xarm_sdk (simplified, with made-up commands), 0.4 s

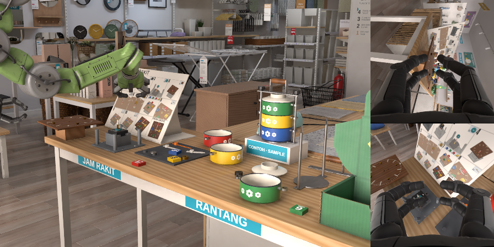R 600 -170 213, 64 50 -58, 62 -78 0, 28, tips 18 -22 130, 18 22 131, -18 22 130, -18 -22 130. L 502 349 98, 74 -66 -17, 13 -11 99, 17, tips 18 17 146, 18 -17 147, -18 -17 147, -18 17 147. Base. Camera -673 -1242 462, 82 53 -22, 55 -84 0
right.set_servo_cartesian([600.1, -169.6, 212.7, 179.8, -54.3, 38.6])
right.set_gripper_position(188)
right.move_thumb(18.4, -22.0, 130.3)
right.move_index(18.4, 21.8, 130.5)
right.move_middle(-18.4, 21.6, 130.4)
right.move_ring(-18.4, -21.6, 130.5)
left.set_servo_cartesian([502.3, 349.2, 98.3, 99.7, 0.5, 48.4])
left.set_gripper_position(118)
left.move_thumb(18.4, 16.9, 146.4)
left.move_index(18.4, -16.6, 146.8)
left.move_middle(-18.4, -16.6, 146.8)
left.move_ring(-18.4, 16.6, 146.8)
base.move(0.0, 0.0, 0.0)

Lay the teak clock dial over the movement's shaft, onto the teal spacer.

right.set_servo_cartesian([595.3, -179.6, 214.0, 180.2, -54.9, 38.2])
right.move_thumb(18.4, -22.1, 130.6)
right.move_index(18.4, 22.1, 131.1)
right.move_middle(-18.4, 22.3, 131.0)
right.move_ring(-18.4, -22.1, 131.1)
left.set_servo_cartesian([498.1, 340.4, 104.1, 99.8, 0.1, 48.4])
left.set_gripper_position(122)
left.move_thumb(18.4, 17.3, 146.4)
left.move_index(18.4, -16.7, 147.0)
left.move_middle(-18.4, -16.7, 147.0)
left.move_ring(-18.4, 16.7, 147.0)
base.move(-38.0, -80.1, 0.0)
